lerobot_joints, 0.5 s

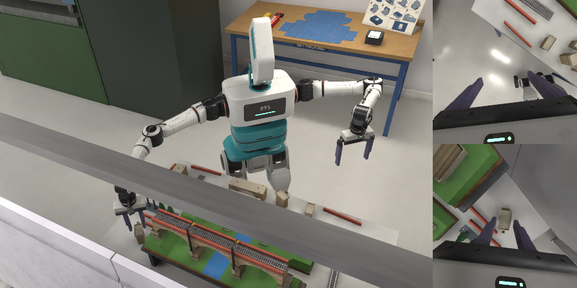R joints 85 74 -89 48 -89 86 -24, 418 -680 99, 0 0 -100, -3 -100 0, 49. L joints 107 65 -94 108 101 -99 44, 420 320 222, 0 0 -100, 0 -100 0, 128. Torso joints 360. Base. Camera 1553 -479 1444, -75 12 -64, 23 97 -8
{"right_j1.pos": 85.1, "right_j2.pos": 73.5, "right_j3.pos": -89.0, "right_j4.pos": 48.0, "right_j5.pos": -88.5, "right_j6.pos": 86.5, "right_j7.pos": -24.0, "right_grip.pos": 38, "left_j1.pos": 107.5, "left_j2.pos": 64.5, "left_j3.pos": -93.6, "left_j4.pos": 108.1, "left_j5.pos": 101.0, "left_j6.pos": -99.2, "left_j7.pos": 44.3, "left_grip.pos": 100, "t1.pos": 360.0, "forward.pos": 0.0, "left.pos": 0.0, "turn_left.pos": 0.0}

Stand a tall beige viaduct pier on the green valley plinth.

{"right_j1.pos": 81.8, "right_j2.pos": 72.8, "right_j3.pos": -89.3, "right_j4.pos": 46.9, "right_j5.pos": -86.8, "right_j6.pos": 83.3, "right_j7.pos": -24.5, "right_grip.pos": 38, "left_j1.pos": 107.5, "left_j2.pos": 64.5, "left_j3.pos": -93.6, "left_j4.pos": 108.1, "left_j5.pos": 101.0, "left_j6.pos": -99.2, "left_j7.pos": 44.3, "left_grip.pos": 100, "t1.pos": 360.0, "forward.pos": 0.0, "left.pos": 0.0, "turn_left.pos": 0.0}
